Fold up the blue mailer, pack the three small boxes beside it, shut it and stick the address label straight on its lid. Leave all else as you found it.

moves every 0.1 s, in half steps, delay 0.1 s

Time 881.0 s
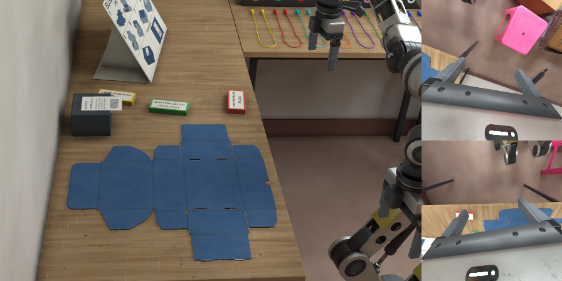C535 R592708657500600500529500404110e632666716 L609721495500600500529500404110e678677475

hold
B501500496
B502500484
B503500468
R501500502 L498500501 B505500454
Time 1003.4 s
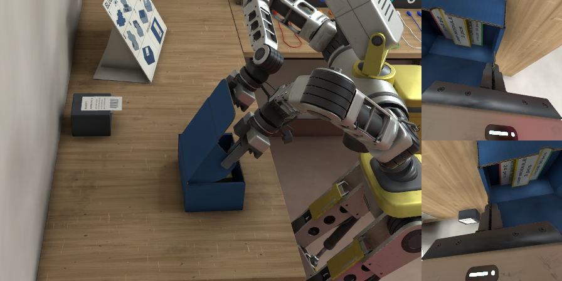C535 R519738622440580492516502401002e547673695 L525738571441580493508498400003e567654516

hold
hold
L519490501500500493500e513488502
L551476505502500483500
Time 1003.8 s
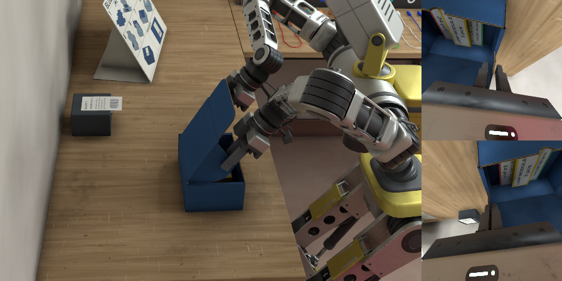C535 R519738622440580492516502401002e547673695 L525738571441580493508498400018e567654516

L557474507503500482500
L530488504
L508494477500498491500
L504488435501498481500
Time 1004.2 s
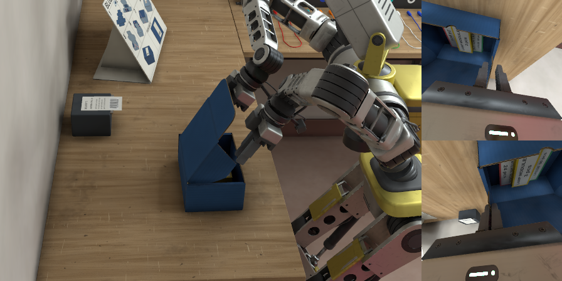C535 R519738622440580492516502401002e547673695 L534734572449586494508498400018e572650514

L512476429506494478540
L522464462509486483540e549506453
R498504501499500498500 L528452505507478489540e531480498
L532442532509472492540e519464526
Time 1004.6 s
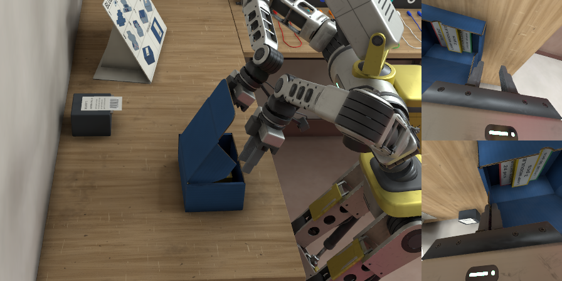C535 R519738622440580492516502401002e547673695 L537729561461592496514501401051e582654500

L529440546511468496540
L523442552511466496518
L515446554511466496500
L505448553513466495500
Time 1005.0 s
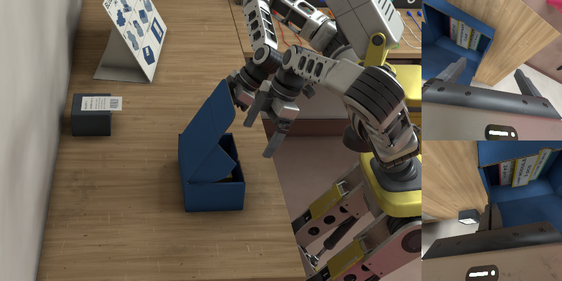C535 R519738622440580492516502401002e547673695 L544716570466594494537508407107e585646507

L495454551513468495500
L486460552511468496500e493474552
L476466551511466496500e491476556
L465470548511466496500
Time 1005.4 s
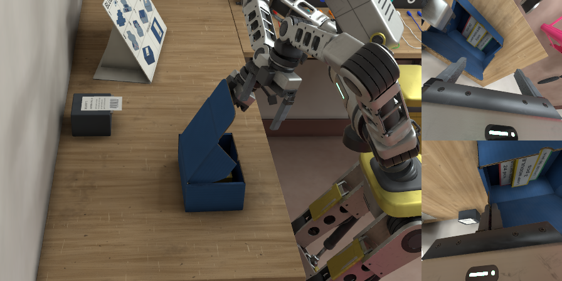C535 R519738622440580492516502401002e547673695 L543705581471596495559514421107e584640518

L455478546509468495500
L448484546509466495500
L441490543509466495500
L436494541510466497500
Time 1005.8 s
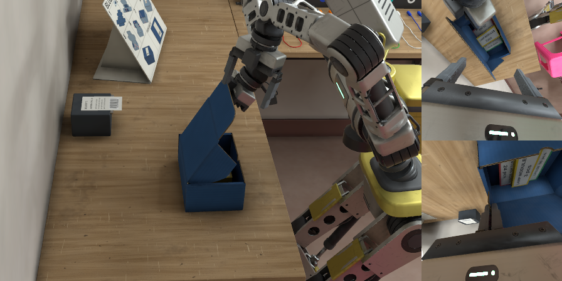C535 R519738622440580492516502401002e547673695 L534700592476597495579516440107e579638530

L433496540510466497500
L431496540511468496500e467518558
L446498531508476498500
L476498514504488500500
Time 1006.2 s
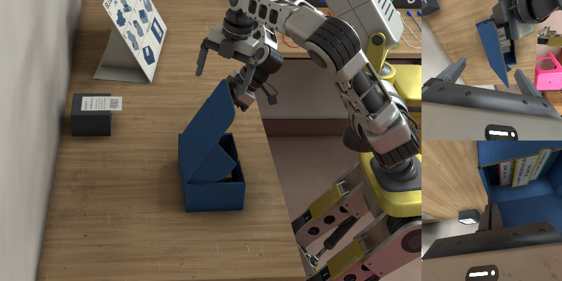C535 R519738622440580492516502401002e547673695 L519698601481598497592517464107e570641543

L495498503
hold
hold
hold
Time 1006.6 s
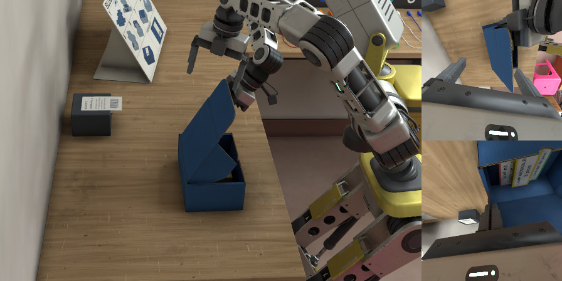C535 R519738622441580492516502401002e547673695 L516698603481598498594517469107e569642546

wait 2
L490510499500500496500
L482520497501500490500
L485524497
R498502501500500500515 L493522500
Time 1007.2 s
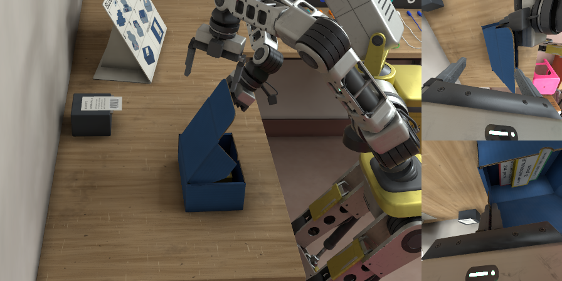C535 R519738622441580492516502401002e547673695 L515700603485599498594514469107e567644546

hold
L497506499
L497504499500500500500
R504498500501500497500
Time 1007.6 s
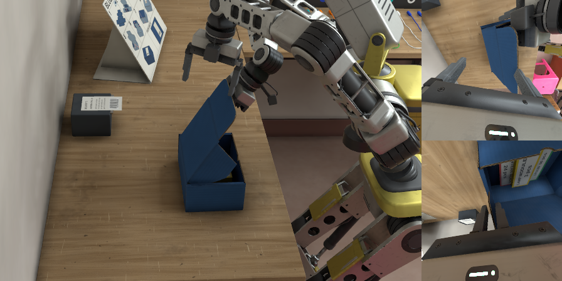C535 R519738622440580492516502401017e547674695 L514703602486599498594512469108e565645546

R534484503502500487500 L497504499
R561472506502500480500e520470507
R545478506501500486500
R513492511502500492500
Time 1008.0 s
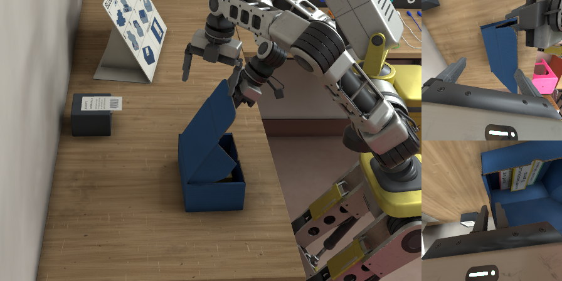C535 R526735623447585493516502401017e549670696 L514703602487599498594512469107e565645546

R494494545503500485500
R480488578500500477500
R457496566497494474500
R432508530492488474482
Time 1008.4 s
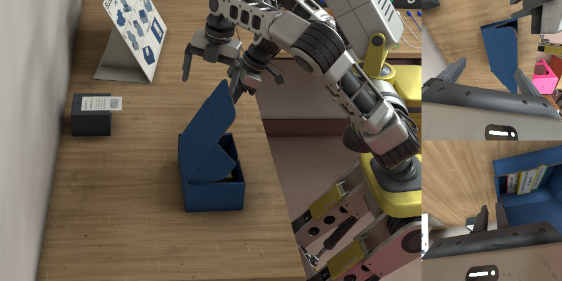C535 R526732632458590493517501401017e556673707 L514703602487599498594512469107e565645546

R414518494488484475500e482520492
R410524471486482476500
R413530453484482477500
R420534437484480477500
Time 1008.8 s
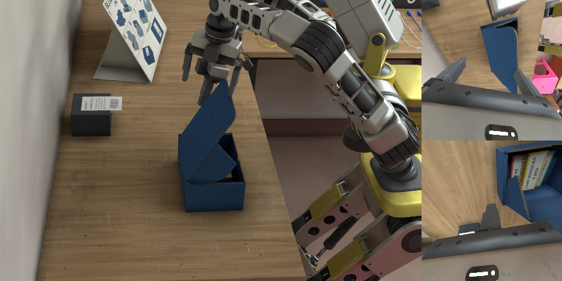C535 R509736633478596482526488404000e554679707 L514703602487599498594512469107e565645546

R437538423484480477500
R454542411483480475500
R471548406484480477500
R488552406485482478500
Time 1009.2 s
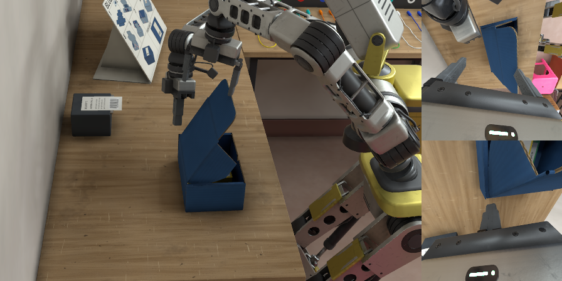C535 R495744618500595468536470411000e540687691 L514703602487599498594512469107e565645546

R503548417487484482500
R513540435489488485500 L500504500
R517526465495494491500 L510508501499500510500
R519512489 L523514503497500518500
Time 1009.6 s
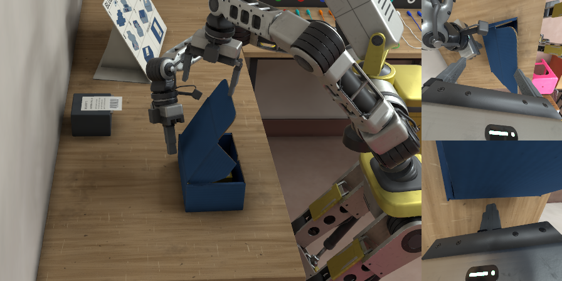C535 R494754600518590460540456420000e533698675 L514703602487599498594512469107e565645546

R514504501e504490511 L530518504497500523500
Re500492504 L532522504497500527500e544466496
L534526503496502530500e550460503
L536530502496502532500e547466505
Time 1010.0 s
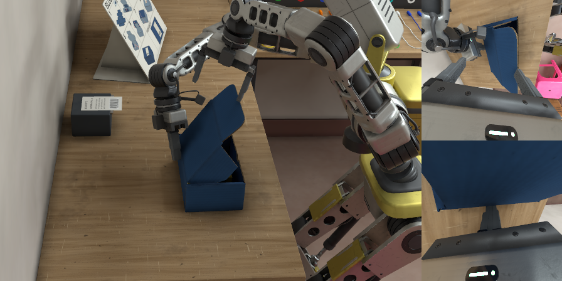C535 R497755599519590460540456420000e533698675 L521705603472596496592525469107e573640545

L538536501496500537500e537478509
R503500501 L536540502495500540500e529484518
L530548504495500540500e519492533
R507502500 L523558503496500537500e503500546
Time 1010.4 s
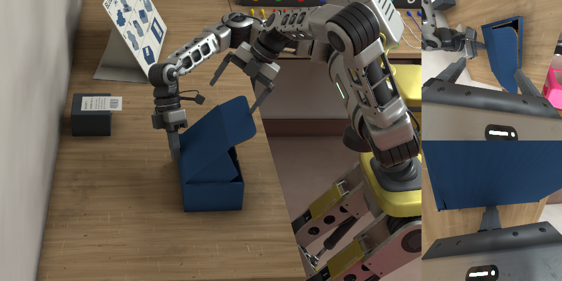C535 R497755599519590460540456420000e533698675 L530712604449586493583546468108e581634547

L509564500497502532500e481512548
L496564498498502524500e462524542
L478556494e461528532
L466546492e467524519
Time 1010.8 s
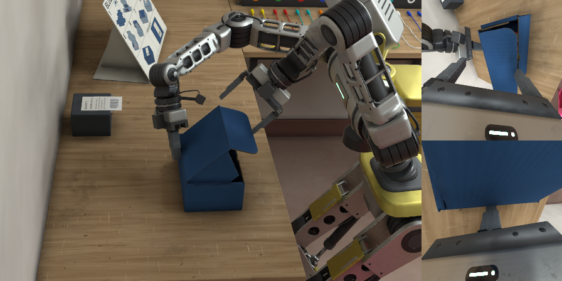C535 R497755599519590460540455420000e533698675 L533725605432572491570563466107e578637556

L459534489499500503500
L459526489
L474516492
hold
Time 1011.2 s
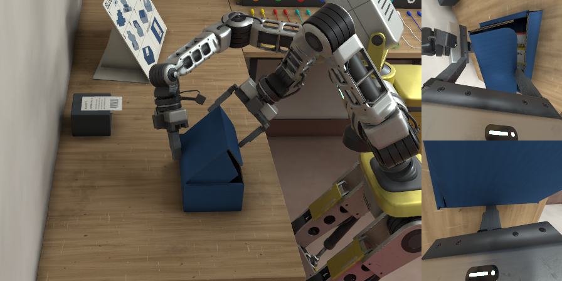C535 R497755599519590460540455420000e533698675 L525733603430571491569564466107e571641559

hold
L498498501500502500460
L498500501500502500460
L498500501501500502460
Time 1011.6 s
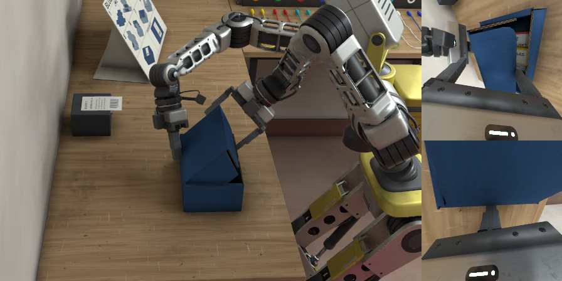C535 R497755599519590460540455420000e533698675 L524733602430571491569564466105e571642558

L498500501501500502476
L500500500
hold
L500504500
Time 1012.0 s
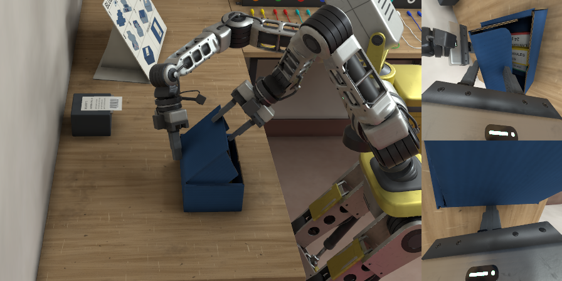C535 R497755599519590460540456420000e533698675 L524733602430571491569564466052e571642558

R500500500 L498510501
L497516502
L495520503
L496522505499500498500
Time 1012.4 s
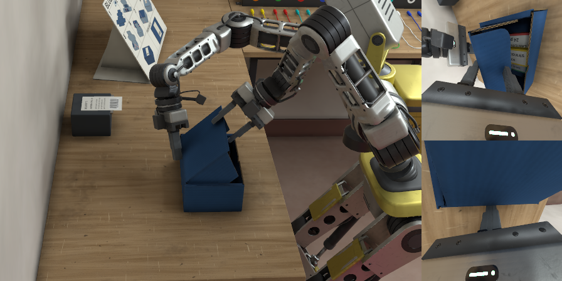C535 R497755599519590460540456420000e533698675 L524735603430571492569564466052e570642559

L502528503500500491500
L506534503501502486497
L510528501503502477508
L510520501502500471500
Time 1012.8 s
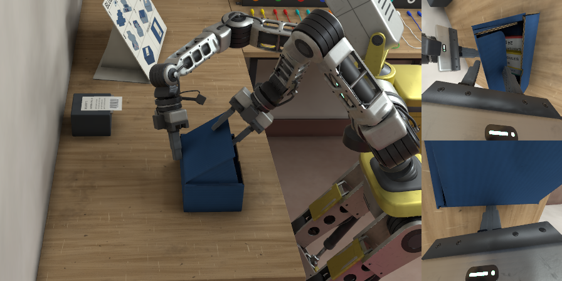C535 R497755599519590460540456420000e533698675 L525740603435576492573560467051e567645560

L507514500502500476500
L503510501
hold
L500500500500500500500
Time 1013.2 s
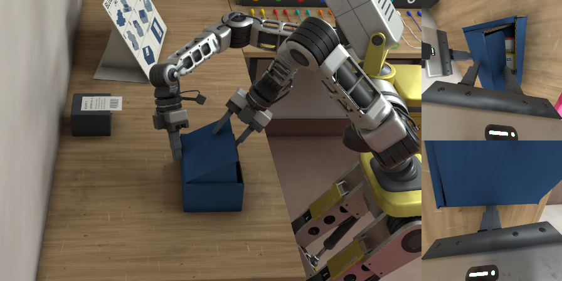C535 R497755599519590460540456420000e533698675 L526742603445583494580551468051e564647555

hold
hold
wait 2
L501508502500502488500
L503514501500504479500
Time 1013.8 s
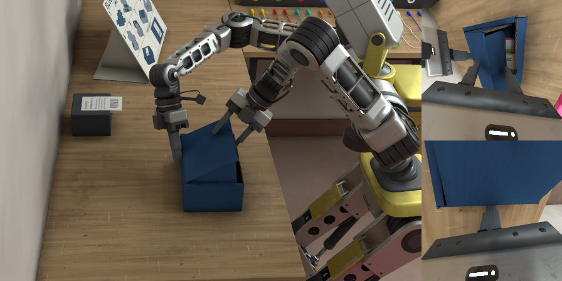C535 R497755599519590460540456420000e533698675 L526742603446584494581550468051e564647555

L503516501501502474500
L503516501502502471500
L502510499501502481500
hold
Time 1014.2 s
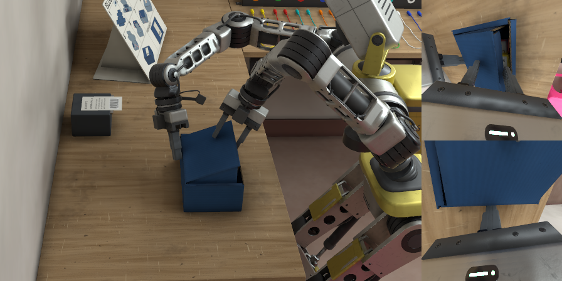C535 R497755599519590460540456420000e533698675 L527744604462592496588535468051e559651549

L500506500499500498500
hold
L499504498
hold
L499504498499502498540
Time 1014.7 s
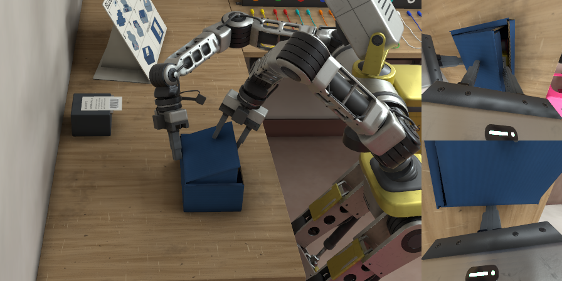C535 R497755599519590460540456420000e533698675 L527744604462593496588534468051e559652548

L499504498499502498540
L497502499497500499534
hold
R501500502 L500500500500500500500
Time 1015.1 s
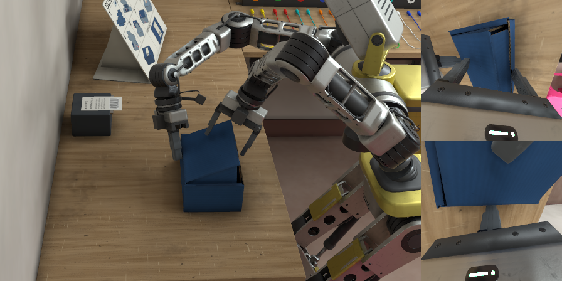C535 R497755599519590460540456420000e533698675 L527745604463593496588534468100e559652548

hold
R495494507501500502510 L504506500
R482476522503502501509 L513520502
R479458540505506501524 L517532502
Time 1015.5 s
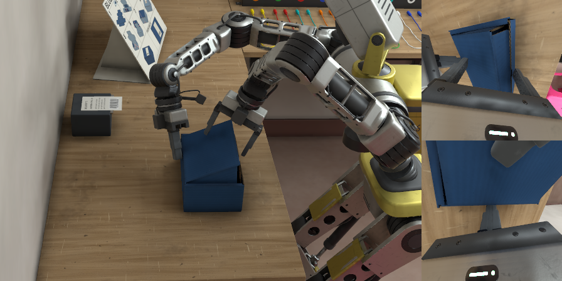C535 R497755600519590460541456420000e534697676 L527745604463593496588534468100e558652548

R493448557508512502500 L514538501
R514450568511514503500 L513536502
R537462573512514505500
R555474572512514505500 L503506501
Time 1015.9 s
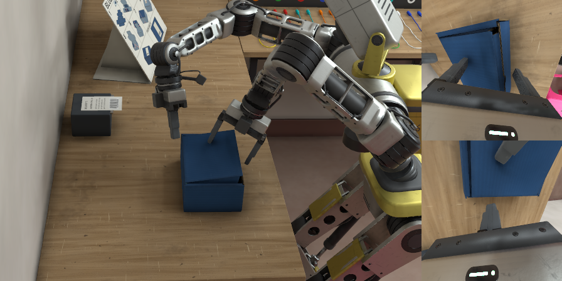C535 R496745611514592464535462415009e537691684 L530752604463593496588534468100e557654552

R565482569511514503500e546474577
R568488567510514501500e551478572
R571492568512514500500e556482569
R573492567512512500500
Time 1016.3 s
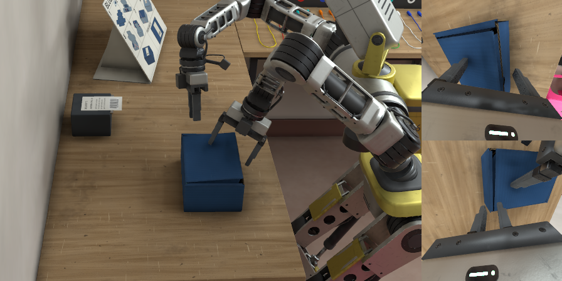C535 R510740627508595471526470408024e547685702 L530753604463593496588534468100e557654552

R571492568512512500500
R571492568512514500500
R571490568513514502500
R559492559510512501500
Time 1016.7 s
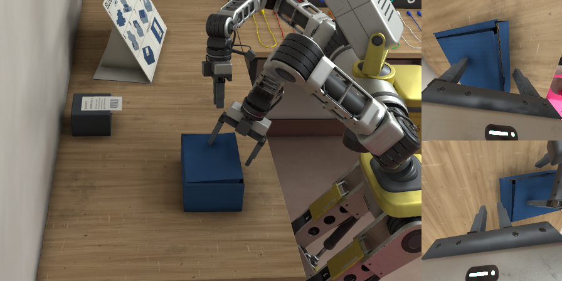C535 R525738642504598478517478404024e561684715 L530753604463593496588534468100e557655552

R530496531
R507500508
hold
R500500500
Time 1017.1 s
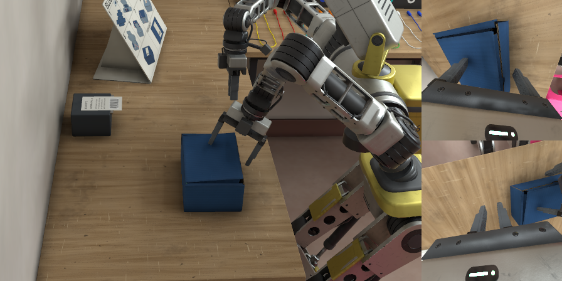C535 R533737649502598482512482402024e569686721 L530753604463593496588534468100e557655552

L500504500
L500512500
L500520500e496504514
L500520500
